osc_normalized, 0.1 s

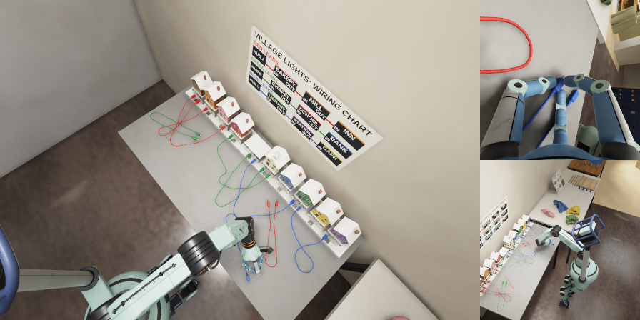R 436 -242 16, -31 -73 -60, -92 6 39, 15, tips 0 -15 143, 14 8 144, -13 10 144. Base. Camera 388 -84 1247, 27 23 -93, 74 -67 5

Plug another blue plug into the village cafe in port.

[-0.002, 0.000, -0.003, 0.000, 0.000, 0.000, 1.00, 0.000, 0.007, -0.002, -0.006, -0.002, 0.001, 0.000, 0.000, 0.000, 0.000, 0.000, 0.000]
